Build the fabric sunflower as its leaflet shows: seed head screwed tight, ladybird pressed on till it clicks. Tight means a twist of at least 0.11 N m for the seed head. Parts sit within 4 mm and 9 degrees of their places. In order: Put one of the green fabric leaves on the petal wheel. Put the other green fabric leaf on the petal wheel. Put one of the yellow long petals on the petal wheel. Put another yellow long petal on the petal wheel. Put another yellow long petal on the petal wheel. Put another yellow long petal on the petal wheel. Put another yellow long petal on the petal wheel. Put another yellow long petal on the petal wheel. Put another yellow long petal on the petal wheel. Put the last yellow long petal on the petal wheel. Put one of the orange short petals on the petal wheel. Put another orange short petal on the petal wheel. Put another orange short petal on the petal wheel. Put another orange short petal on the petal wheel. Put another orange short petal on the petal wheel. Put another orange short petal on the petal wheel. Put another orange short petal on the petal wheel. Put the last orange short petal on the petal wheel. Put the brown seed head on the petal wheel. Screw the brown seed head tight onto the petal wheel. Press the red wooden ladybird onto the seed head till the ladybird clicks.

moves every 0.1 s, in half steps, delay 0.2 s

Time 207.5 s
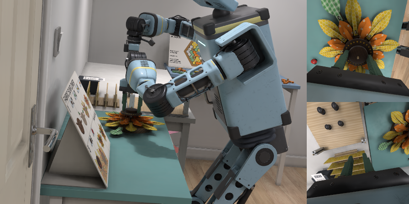C513 R482598833500600500507500400029e536545889 L490631760500600500596500473054e514598690

L500506500e499498496
L500508500
L500508500
L500508500
L500508500
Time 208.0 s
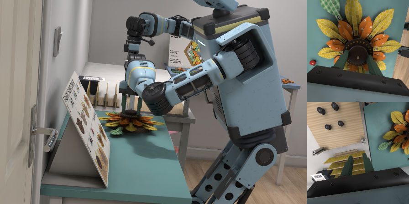C513 R482598833500600500507500400029e536545889 L490633760500600500596500473054e514598689

L500500500500500500500
hold
hold
hold
hold
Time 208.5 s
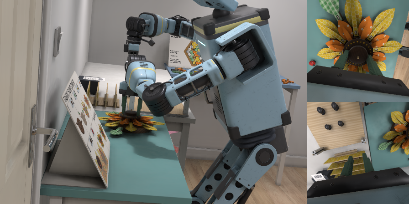C513 R482598833500600500507500400029e536545889 L490634760500600500596500473054e514598689

hold
L498500499500508500500
L497500501500546500500e479468487
L497502501500586500500
L497502501500606500500e475458487
L499502502499610502500
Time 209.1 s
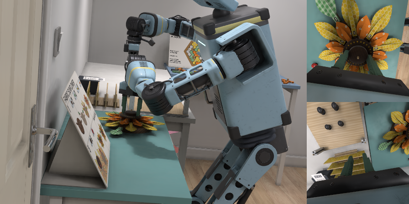C513 R483598833499600500507500400029e536545889 L490634760500600500587500451054e511593687

L499502504499610502500
L499502504500608500500
L501502504500608500500e487470496
L501502503500610500500
L501500503500610500500
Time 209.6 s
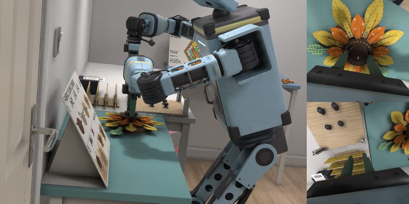C513 R482598833500600500507500400029e536545889 L489634760500600500512500401054e507586685

L503500503500610500500
L503500503499610502500e490472499
L503500503499608502500
L504500501499608502500
L504500501499610502500
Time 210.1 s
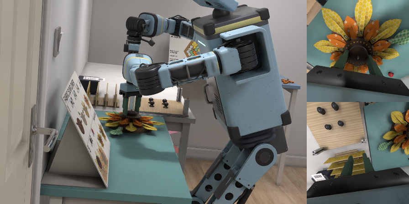C513 R482598833500600500507500400029e536545889 L490634761500600500420500440054e504578685

L504500501499610502500
L504500501499610502500e493476502
L502500501499610502500
L503500499501610503500
L503500499502610501500
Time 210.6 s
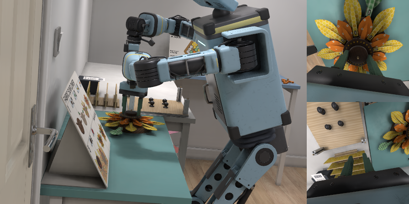C513 R482598833500600500507500400029e536545889 L490634761501600500408501539054e502573685

L503500499502608501500e494478498
L501500498501608503500
L500500500501610503500
L500500500500610500500
L500500500500610500500
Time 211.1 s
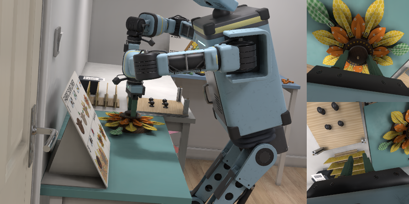C513 R482598833500600500507500400029e536545889 L490634760500600500497500600054e501567684

L498500499500610500500e497482501
L498500499500602500500
L499500502500562500500
L499500502500522500500
hold
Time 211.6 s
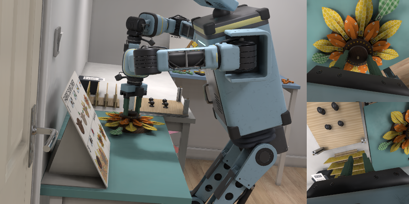C513 R482598833500600500507500400029e536545889 L490634760500600499581500558054e500564685

hold
L499500502502498501514
L499500502502498501511
hold
hold
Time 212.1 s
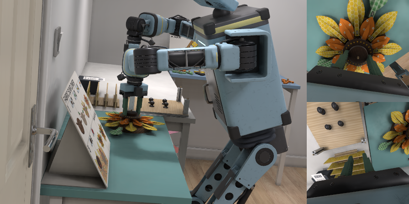C513 R482598833500600500507500400029e536545889 L490634760500600500584500555059e500564685

L500500500500492500500
L499498502500452500500
L499498504500408500500
L499498502500390500500e501508503
L500500500501388498500
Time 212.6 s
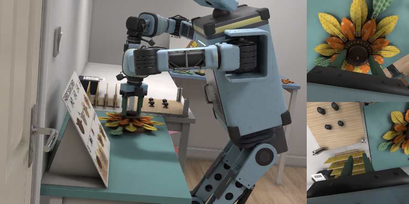C513 R482598833500600500507500400029e536545889 L490634760500600500567500574065e501565685

L500500500501386498500
L500500500498386499500
L498500499500386500500e502510501
L500502500500386500500
L500500500500388500500
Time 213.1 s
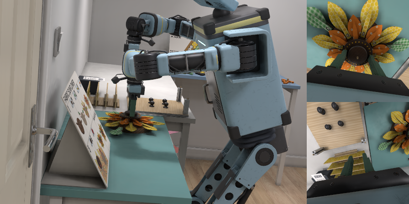C513 R482598833500600500507500400029e536545889 L490634761500600500466500594065e501569684

L500500500501388498500
L501500498501386498500
L500500500500386500500e504516499
L500500500500386500500
L500500500500386500500
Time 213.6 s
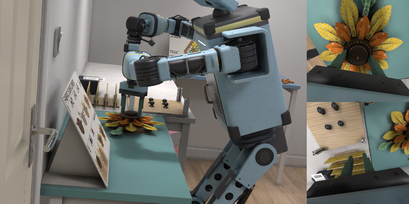C513 R482598833500600500507500400029e536545889 L490634761500600500401500515065e503574684

L501502498501388498500
L500500500500388500500e506520502
L500500500500386500500
L500500500500386500500
L500500500501386498500
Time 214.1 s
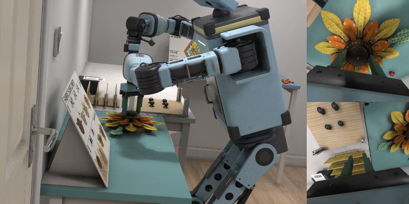C513 R482598833500600500507500400029e536545889 L490634761499600500440500420065e505580684

L500502500501388498500e511524506
L500502500500388500500
L500500500500394500500
L500500500500434500500
L500500500500478500500
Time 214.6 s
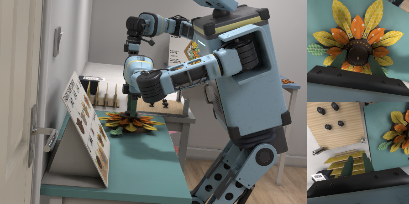C513 R482598833499600500507500400029e536545889 L490634761500600500533500405065e507586685

hold
L500500500500500500500
hold
L498500499500500500479
hold
L500500500
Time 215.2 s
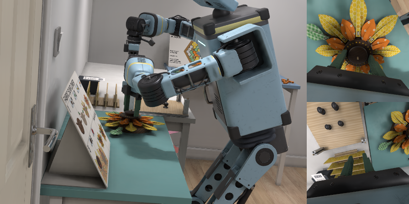C513 R482598833500600500507500400029e536545889 L490634761500600500559500419065e509589686

hold
L500500500500508500500
L500502500500550500500
L500504500500592500500e488472492
L500504500499612502500
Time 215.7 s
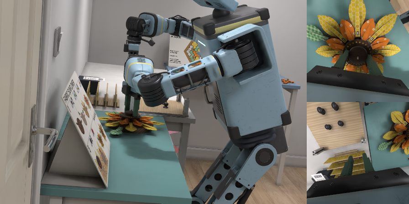C513 R482598833500600500507500400029e536545889 L490634761500600500545500411054e508588686

L500504500499616502500
L500504500500614500500
L502504501500614500500e489472496
L502504501500616500500
L502504501500616500500
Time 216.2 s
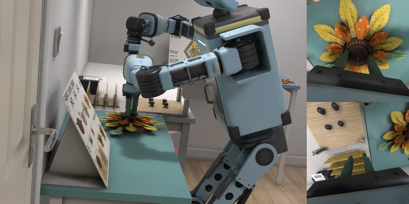C513 R482598833500600500507500400029e536545889 L490634761500600500452500412054e505581684

L500504500500616500500
L500504500499616502500e491476501
L500504500499616502500
L500504500499616502500
L500504500499614502500
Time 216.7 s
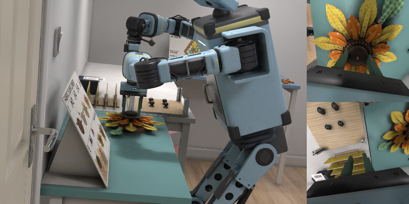C513 R482598833500600500507500400029e536545889 L490634760500600501400500504054e503574684

L500504500499614502500e495478503
L499504502499616502500
L499504502501616503500
L499502502502616501500
L499502502500616500500e495482503
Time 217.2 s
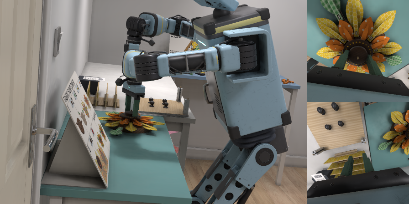C513 R483598833499600500507500400029e536545889 L490634760500600500468500595054e501568685

L499502502500616500500
L499502502502616501500
L499502502502616501500
L499502502502608501500e499484504
L501502503502566501500
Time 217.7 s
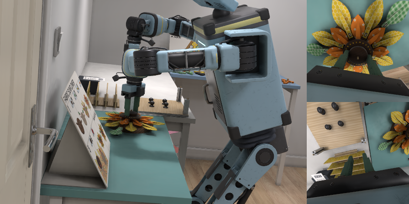C513 R482598833499600500507500400029e536545889 L490634760500600499570500571054e500564685

L501502503500522500500
L501502503500504500500
hold
L500500500
hold
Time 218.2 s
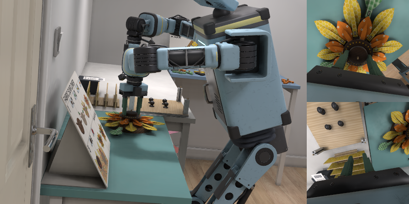C513 R482598833500600500507500400029e536545889 L490634760500600500588500547054e500563685

hold
hold
L500500500500500500515
L500500500500500500512
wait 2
L500500500500496500500
L499500502500464500500
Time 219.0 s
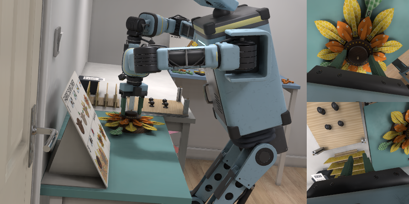C513 R482598833500600500507500400029e536545889 L490634760500600500588500547066e500563685

L501500503500422500500
L501500503500396500500
L500500500500386500500e503510499
L498500499500384500500
L500500500500384500500
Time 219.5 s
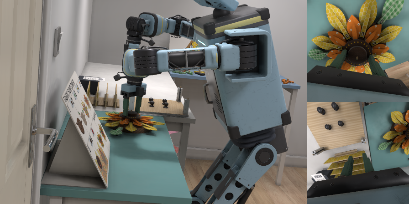C513 R482598833500600500507500400029e536545889 L490634761500600500545500589066e501565685

L500500500500384500500
L500500500500384500500e503514499
L500500500501384498500
L500500500500384500500
L500500500500384500500
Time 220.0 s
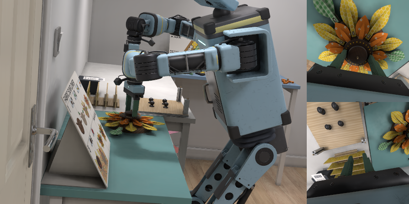C513 R482598833500600500507500400029e536545889 L490634761500600500449500586066e501569684

L500502500500384500500e504516499
L500502500500384500500
L500500500501384498500
L500500500501384498500
L501500498500384500500e506520500
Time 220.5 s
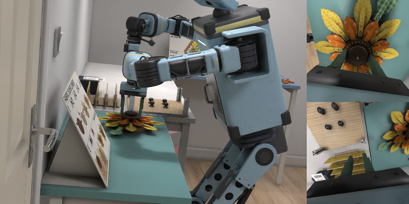C513 R482598833500600500507500400029e536545889 L490634761500600500402500483066e503575684

L500500500500382500500
L500500500500382500500
L500502500500384500500
L500500500500384500500e511524504
L500500500501384498500
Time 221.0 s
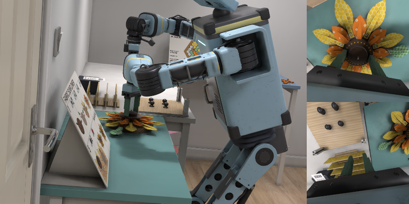C513 R482598833500600500507500400029e536545889 L490634761499600500472500404066e506583685

L500500500501386498500
L500502500500414500500
L500500500499462502500
L500500500500492500500
hold
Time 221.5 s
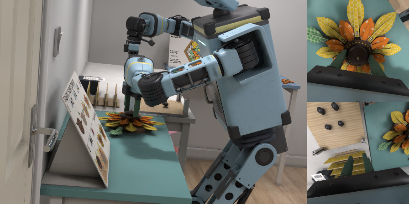C513 R482598833500600500507500400029e536545889 L490634761500600500558500419066e509588686

L500500500500500500479
hold
hold
hold
hold
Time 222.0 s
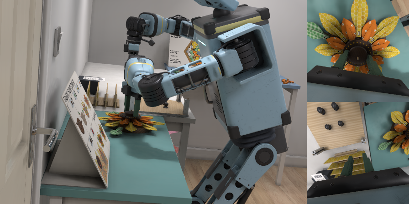C513 R482598833500600500507500400029e536545889 L490634761500600500562500421054e509589686

L500502500500532500500e493486496
L500504500500580500500
L500504500500608500500
L500504500500614500500
L500504500500616500500e487470494
L500504500500616500500
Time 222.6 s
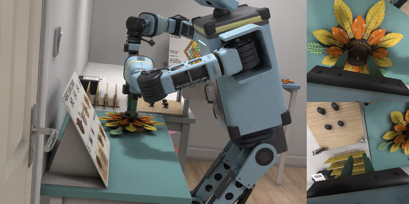C513 R482598833500600500507500400029e536545889 L490634761500600500505500400054e506583685

L499504502500616500500
L499504502502616501500e491474497
L499504502502618501500
L499504502499618502500
L499504502499616502500
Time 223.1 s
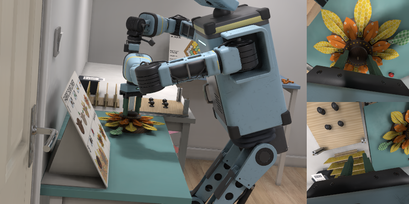C513 R483598833500600500507500400029e536545889 L490634760500600500413500451054e503575684

L501504503499616502500
L501504503499616502500e493476502
L501504503501616503500
L501504503502616501500
L501504503502616501500
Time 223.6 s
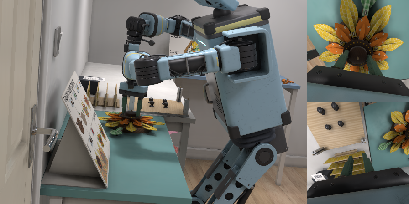C513 R482598833500600500507500400029e536545889 L490634760501600500417501556054e502570684

L501504503501616503500e495482503
L501504503501618503500
L501504503502618501500
L501504503500616500500
L501504503500616500500e497484503
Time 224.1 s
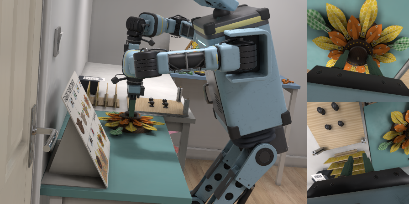C513 R482598833500600500507500400029e536545889 L490634760500600499513501599054e501565685

L501504503500616500500
L501504503500586500500
L501502503500538500500
hold
hold
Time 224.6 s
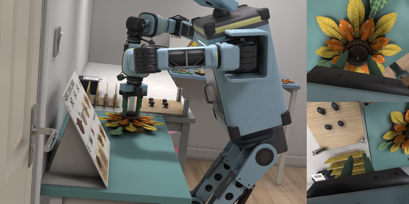C513 R482598833500600500507500400029e536545889 L490634760500600500587500549054e500563685

L500500500500500500500
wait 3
L500500500500500500514
L500500500500500500512
hold
hold
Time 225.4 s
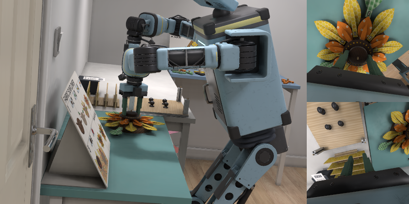C513 R482598833499600500507500400029e536545889 L490634760500600499588500547063e500563685

L500500500500494500500
L501500503500458500500
L501500503500416500500
L502500501500396500500
L500500500500392500500e501510496
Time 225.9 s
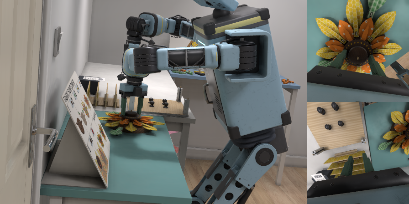C513 R482598833500600500507500400029e536545889 L490634760500600500581500559066e500563685

L500500500500392500500
L500500500500392500500
L500500500500392500500
L500502500500392500500e503512497
L500500500500392500500
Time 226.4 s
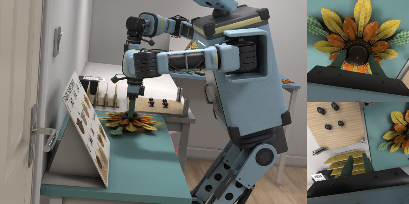C513 R482598833500600500507500400029e536545889 L490634761500600500483500599066e501568685

L500500500500394500500
L500500500500392500500
L500500500501392498500e505516497
L500502500500392500500
L498500499500392500500
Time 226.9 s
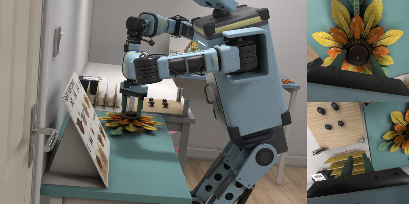C513 R482598833500600500507500400029e536545889 L490634761500600500407500536066e502572684

L500500500500392500500
L500500500500392500500e506518500
L502502501500392500500
L500500500500392500500
L500502500501394498500
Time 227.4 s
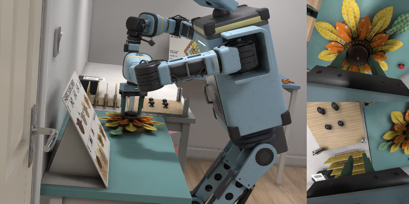C513 R482598833500600500507500400029e536545889 L490634761500600500415500447066e504577684

L500500500500392500500e508522501
L500500500500392500500
L500500500500392500500
L499504497500392500500
L500506500500398500500e513526504
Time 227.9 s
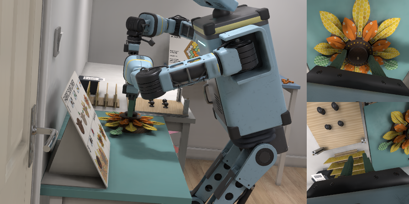C513 R482598833500600500507500400029e536545889 L490634761500600500501500400066e506584685

L500504500500434500500
L500502500500476500500
L500502500500496500500
hold
L500500500500500500479
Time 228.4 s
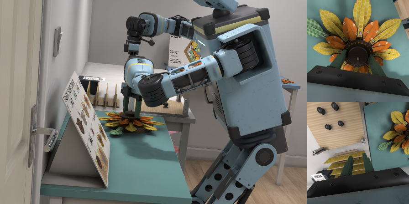C513 R482598833500600500507500400029e536545889 L490635761500600500566500425066e509589686

hold
hold
hold
L500500500500506500500
L500500500500544500500
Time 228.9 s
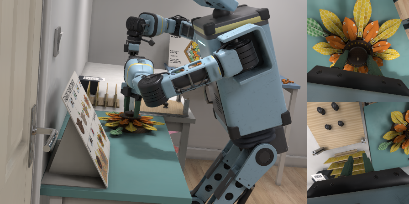C513 R482598833500600500507500400029e536545889 L490635761500600500566500425055e509589686

L500500500500588500500
L500500500500608500500e486468491
L500498500500612500500
L500498500502614501500
L499498502502614501500
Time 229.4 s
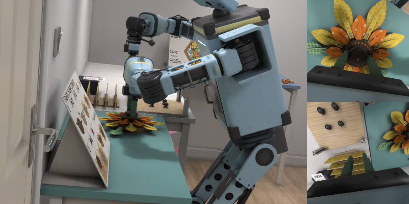C513 R482598833499600500507500400029e536545889 L490635761500600500507500400054e506583685

L499498502502614501500e489470496
L499498502502614501500
L499498502502612501500
L501498503500612500500
L501500503500614500500e492476499
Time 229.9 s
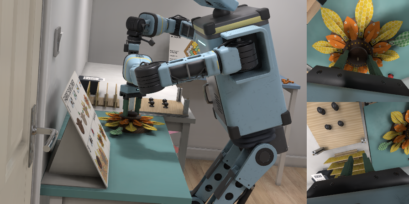C513 R482598833500600500507500400029e536545889 L490635760500600500415500448054e504577684

L501504503502614501500
L501508503502614501500
L501510503500614500500e495484503
L501514503500612500500e495484503
L501516503500610500500e497490503
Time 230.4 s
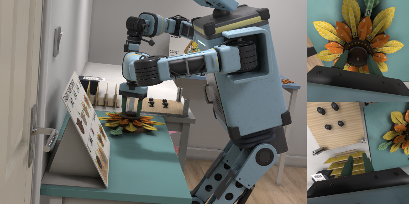C513 R482598833500600500507500400029e536545889 L490635760500600500409500541054e502572684

L501518503502592501500e499494502
L501518503502568501500
L501518503502550501500
L501518503500540500500
L501518503500534500500
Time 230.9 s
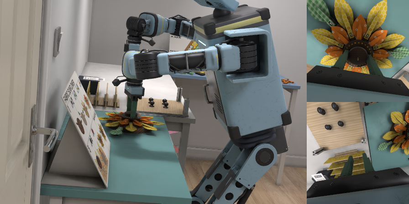C513 R483598833499600500507500400029e536545889 L490635760500600500480500598054e501567685

L501518503502530501500
L501518503500528500500
L501516503500526500500
L501516503500528500500
L501516503500528500500
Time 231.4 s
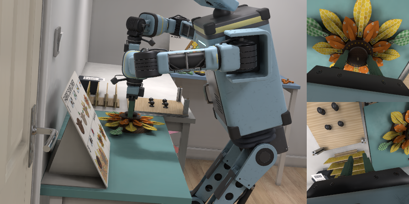C513 R483598833500600500507500400029e536545889 L490635760500600500510500600054e501566685

L497500501500492500500
L497500501500482500500
hold
hold
L500500500
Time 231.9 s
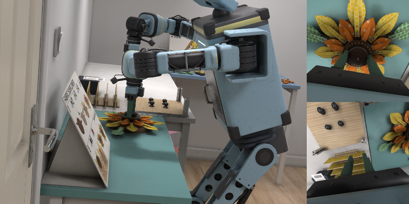C513 R482598833500600500507500400029e536545889 L490635761500600499514501599054e501566685

R500502500 L500500500500498500514
L500500500500498500512
hold
hold
L501492498
